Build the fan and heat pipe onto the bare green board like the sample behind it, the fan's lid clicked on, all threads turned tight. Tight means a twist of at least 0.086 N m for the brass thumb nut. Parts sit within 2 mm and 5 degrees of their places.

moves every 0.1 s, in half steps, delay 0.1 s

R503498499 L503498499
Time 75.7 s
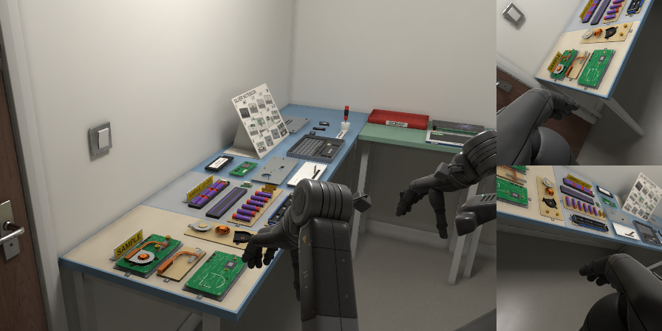C522 R601620470500600500449500586096t515488623i521606624m504606625r487607622l472604602e673598494 L519621417500600500551500414096t515512623i521394624m504394625r487393622l472396602e533624338

R504494497 L504494497
R505488496e496494500 L504486497e502490496
R505476496502500501500e496486500 L505476496502500501500e505478491
R505466496e496476500 L507466495e507464488
R506460497e499466497 L507458495e508452486
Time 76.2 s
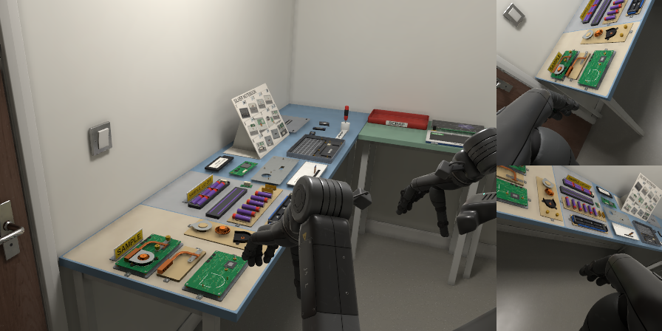C522 R601617469500600501449499586096t515488623i521606624m504606625r487607622l472604602e673595493 L519618417500600501551501414096t515512623i521394624m504394625r487393622l472396602e534620336

R506452497e501458494 L505450496e510440485
R504444497e503452490 L503442499e512432486
R504438497e502450488 L503438499502500501500e514428487
R503440499502500501500e502450488 L503440499e514430487
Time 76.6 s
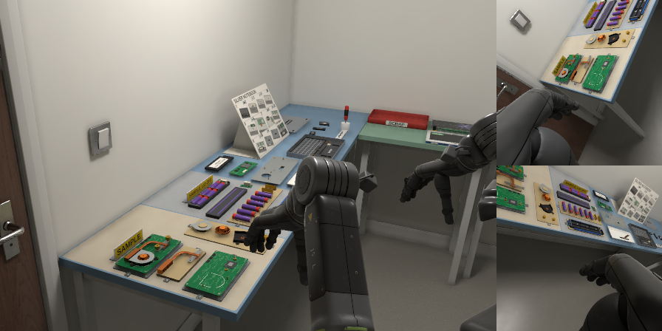C522 R602607469500600501449499586096t515488623i521606624m504606625r487607622l472604602e673586491 L520608416500600501551501414096t515512623i521394624m504394625r487393622l472396602e537607334

R503448499e506452489 L503446499e512436486
R503452499e506454489 L503450499e508440489
R502452501e506454489 L503452499e508442490
R502454501e508454490 L502454501e508442490
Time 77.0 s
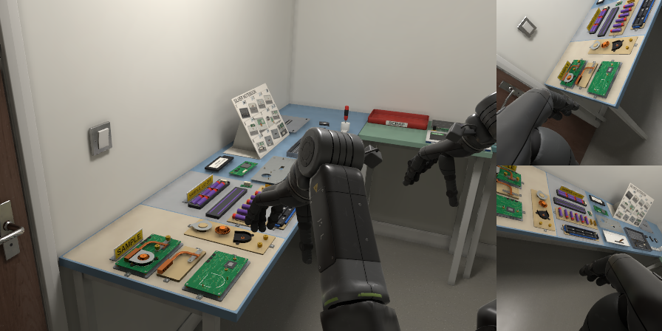C522 R602597468500600502449498586096t515488623i521606624m504606625r487607622l472604602e675578489 L520598416500600501551501414096t515512623i521394624m504394625r487393622l472396602e539595332

R502452501e508454490 L504452502e508440490
R504452502e506454489 L504450502e508438493
R504450502e506454489 L502450501e508440493
R502454501e505456491 L502452501e507444492
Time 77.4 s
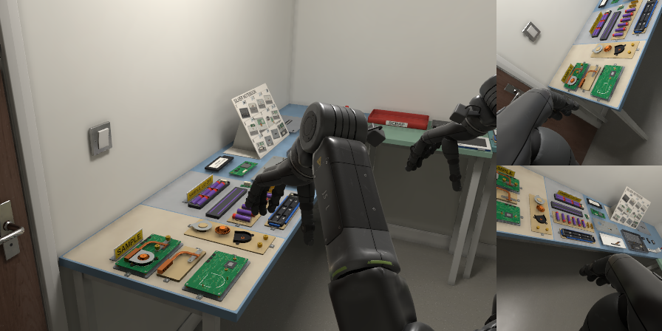C522 R602588468500600502449498586096t515488623i521606624m504606625r487607622l472604602e676569487 L520589416500600501551501414096t515512623i521394624m504394625r487393622l472396602e541583330

R501452503e503454490 L502452501e506444494
R501454503e505454491 L501452503e506442494
R501452503e505454491 L501450503e506440497
R502454501e505454491 L501452503e505444496
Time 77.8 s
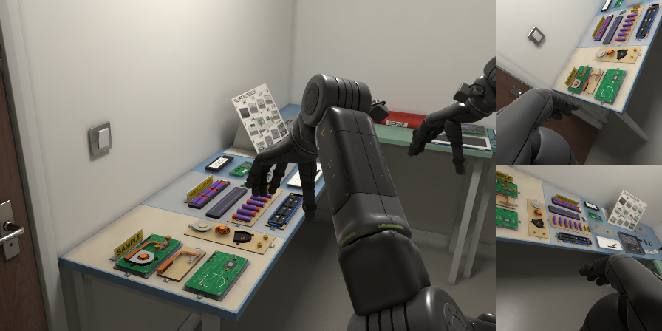C522 R602580469499600502449498586096t515488623i521606624m504606625r487607622l472604602e677560486 L520581416500600501551501414096t515512623i521394624m504394625r487393622l472396602e542572329

R501452503e502454492 L504452502e505446496
R503452504e502454492 L501452503e504446497
R503452504498500499500e502456492 L501450503498500499500e505444498
R501454503e502456492 L501454503e504446500
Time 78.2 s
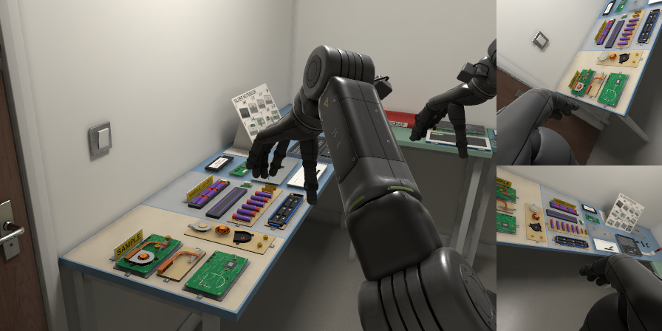C522 R602571469499600502449498586096t515488623i521606624m504606625r487607622l472604602e678552484 L519572416500600501551501414096t515512623i521394624m504394625r487393622l472396602e543561328

R501458503e501458494 L503458504e504450497
R501456503e500458496 L503456504e502452496
R501454503e502456496 L501454503e501450498
R501452503e500454496 L501452503e501448498
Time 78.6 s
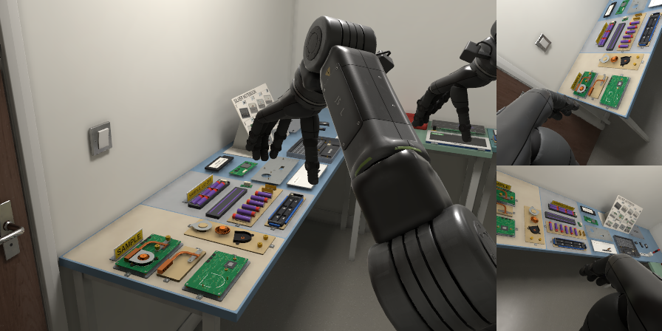C522 R601562469500600501449499586096t515488623i521606624m504606625r487607622l472604602e678544483 L519564416500600500551500414096t515512623i521394624m504394625r487393622l472396602e544552328

R501454503e502454496 L501452503e501448498
R503452504e499454497 L501450503e500448500
R502452505e499456497 L501450503e500450500
R502452505e498456499 L500452504e500452500
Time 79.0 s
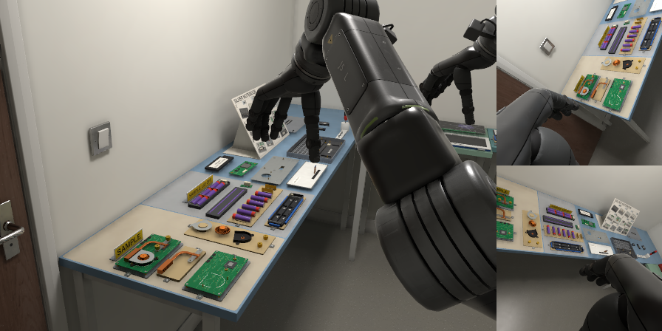C522 R601554469500600501449499586096t515488623i521606624m504606625r487607622l472604602e678535483 L519555417500600501551500414096t515512623i521394624m504394625r487393622l472396602e544542328

R501456503e498456499 L503456504e498454499
R502462501e499458502 L503460504e496456498
R502470501e498464504 L504468502e495464497
R503480504497500501500e498478504 L501478503e496478500
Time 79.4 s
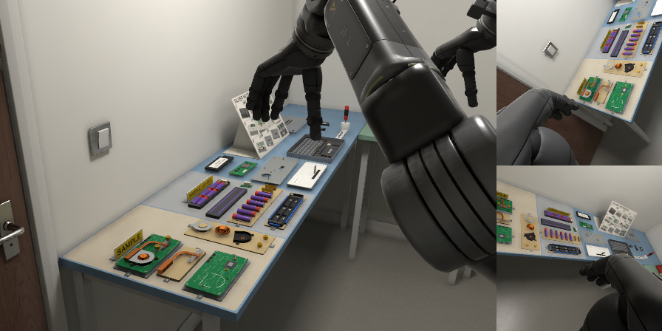C522 R601546469500600501449499586096t515488623i521606624m504606625r487607622l472604602e678527483 L519547417500600501551500414096t515512623i521394624m504394625r487393622l472396602e544533328

R501488503e496490503 Le497490501
hold
hold
hold
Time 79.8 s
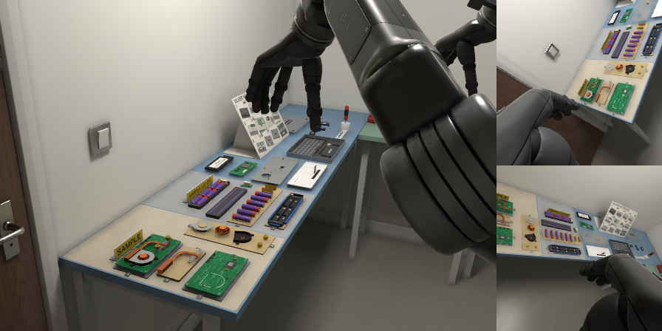C522 R601544470500600500449500586096t515488623i521606624m504606625r487607622l472604602e678526484 L519545417500600501551500414096t515512623i521394624m504394625r487393622l472396602e543532327

R504496500 B501500500
B505497501
B511493504
B519488507
R502500513500500500500 L503498511497500501500 B526483509
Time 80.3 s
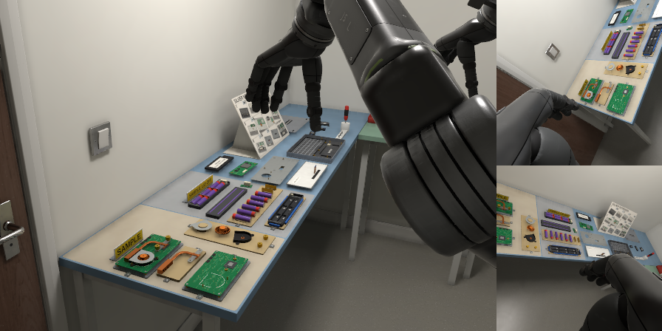C522 R600544471500600500448500585096t515488623i521606624m504606625r487607622l472604602e678526489 L519545418500600501552501414096t515512623i521394624m504394625r487393622l472396602e544532331

R501502514 L502498513 B534479510
L501498510 B540475512
B546472515
B551468517
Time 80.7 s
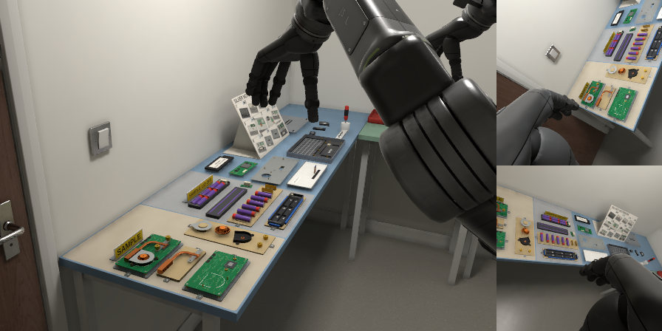C522 R599544488500600500445500584096t515488623i521606624m504606625r487607622l472604602e675526508 L519545432500600500554500416096t515512623i521394624m504394625r487393622l472396602e547531346

B555466518
B557464518
B561463519
B564461520
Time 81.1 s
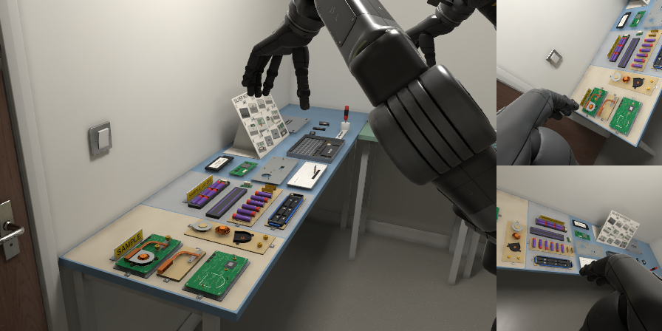C522 R594544512500600500441500581096t515488623i521606624m504606625r487607622l472604602e669526537 L517545452500600500559500419096t515512623i521394624m504394625r487393622l472396602e549532368

B565461521
B564460521
B562462520
B561462520
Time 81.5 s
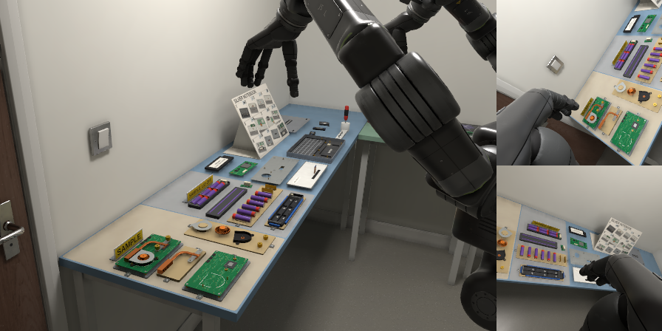C522 R587544540500600500436500577096t515488623i521606624m504606625r487607622l472604602e660526568 L513545475500600500563500423096t515512623i521394624m504394625r487393622l472396602e551532393

B558465519
B555466518
B550470516
B545472514
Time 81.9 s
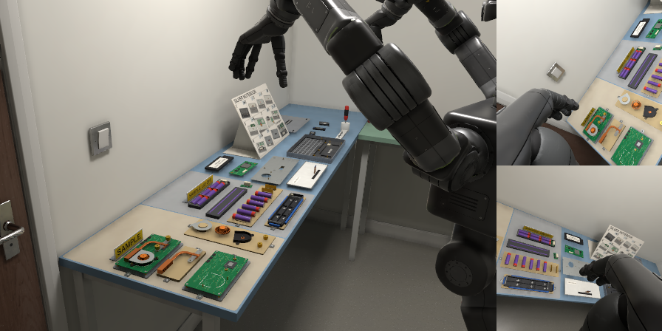C522 R579544564500600500432500574096t515488623i521606624m504606625r487607622l472604602e651526595 L509545496500600500567500426096t515512623i521394624m504394625r487393622l472396602e551532415

B539476512
B533479511
B526483509
B518488506
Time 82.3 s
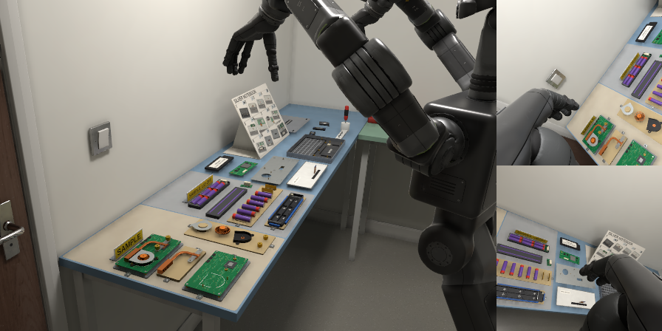C522 R573544580500600500430500571096t515488623i521606624m504606625r487607622l472604602e645526612 L506545509500600500570500429096t515512623i521394624m504394625r487393622l472396602e551532428

B511493503
hold
hold
hold
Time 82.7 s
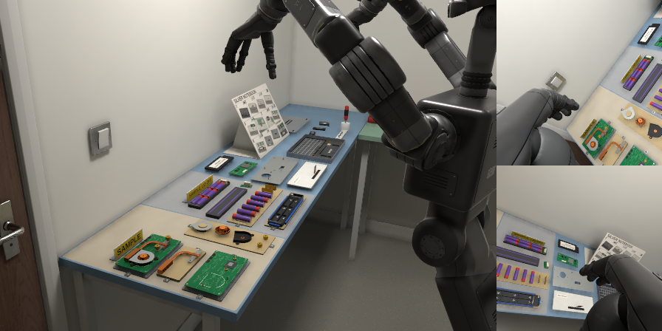C522 R572544583500600500429500571096t515488623i521606624m504606625r487607622l472604602e643526615 L505545512500600500571500429096t515512623i521394624m504394625r487393622l472396602e551532431

hold
hold
hold
L502498505
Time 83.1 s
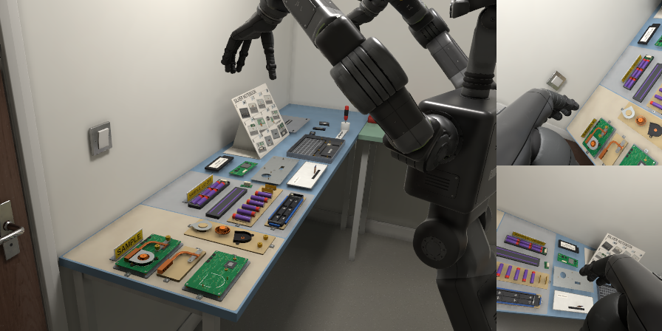C522 R572544583500600500429500571096t515488623i521606624m504606625r487607622l472604602e644526615 L505545512500600500571500429096t515512623i521394624m504394625r487393622l472396602e551532431

hold
hold
hold
hold
